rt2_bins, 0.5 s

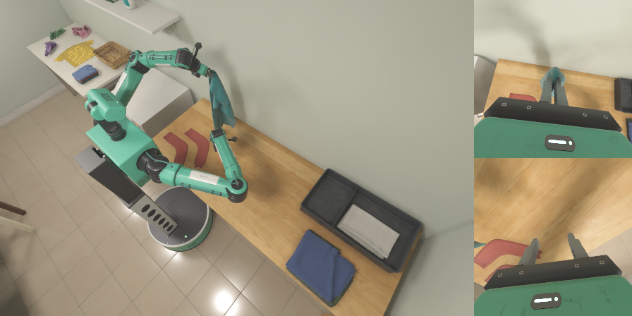R 437 -300 210, 0 -1 -100, -50 -87 1, 60. L 609 -119 637, 61 0 -79, -1 -100 0, 6. Base. Camera -30 -962 1415, 35 40 -84, 66 -75 -8

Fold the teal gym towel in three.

0 128 128 128 128 128 128 116 128 128 128 128 128 128 238 128 128 128
